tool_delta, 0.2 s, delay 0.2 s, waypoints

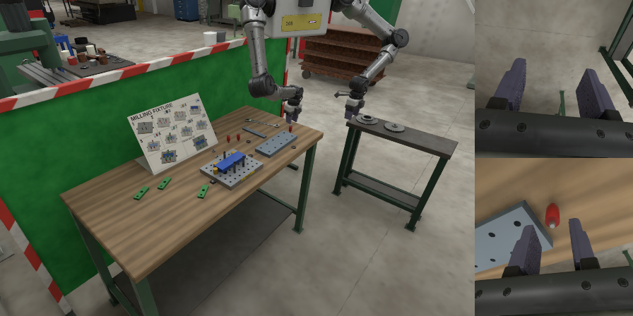R 315 774 1515, 0 100 0, 84 0 54, 36. L 622 699 1424, 0 100 0, 72 0 69, 62. Base. Camera 1739, 0 57 82, 100 1 0

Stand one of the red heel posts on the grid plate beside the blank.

R499497525 L500500500500500500500 B500500500
